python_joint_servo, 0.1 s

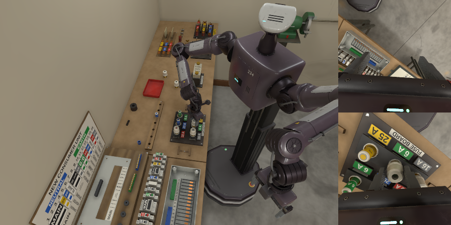R joints 55 48 -91 119 -76 -33 154, 300 -155 80, 0 0 -100, -5 100 0, 41. L joints -3 139 -3 97 -74 48 103, 403 482 470, 0 0 -100, 0 100 0, 110. Torso joints 923. Base. Camera 771 594 1249, -24 -59 -77, -90 43 -5
right.servo_j([0.959, 0.843, -1.588, 2.083, -1.327, -0.583, 2.687])
right.gripper.move(0.041)
left.servo_j([-0.054, 2.427, -0.060, 1.687, -1.298, 0.832, 1.806])
left.gripper.move(0.110)
torso.move(0.923)
base.move(0.000, 0.000, 0.000)

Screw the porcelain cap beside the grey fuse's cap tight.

right.servo_j([0.963, 0.838, -1.589, 2.078, -1.329, -0.579, 2.668])
right.gripper.move(0.048)
left.servo_j([-0.058, 2.427, -0.058, 1.685, -1.297, 0.832, 1.805])
